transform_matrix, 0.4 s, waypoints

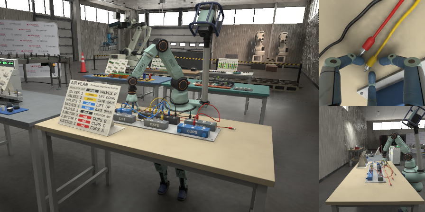R 304 -265 0, 0 0 -100, 92 40 -1, 37, tips 0 -27 133, 23 13 132, -23 13 133. Base. Camera 1787 631 510, -88 -39 -25, -41 91 3
matrix: -0.398 0.917 -0.005 0.304 0.917 0.398 -0.005 -0.265 -0.003 -0.006 -1.000 0.000; gripper: 0.037; thumb: 0.000 -0.027 0.133; index: 0.023 0.013 0.132; middle: -0.023 0.013 0.133
base: 0.000 0.000 0.000

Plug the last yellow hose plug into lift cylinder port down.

matrix: -0.398 0.917 -0.005 0.303 0.917 0.398 -0.005 -0.265 -0.003 -0.006 -1.000 0.002; gripper: 0.029; thumb: 0.000 -0.022 0.133; index: 0.019 0.011 0.132; middle: -0.019 0.010 0.133
